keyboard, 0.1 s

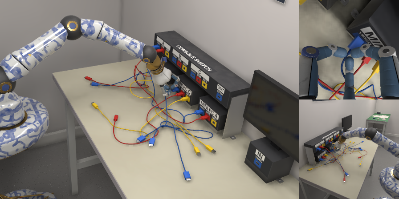R 158 862 1451, 47 83 28, 67 -13 -73, 9, tips 0 -13 132, 11 6 131, -10 7 132. Base. Camera 909, 4 53 84, 100 -7 0

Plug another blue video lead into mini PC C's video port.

> a10 r9 s6 z10
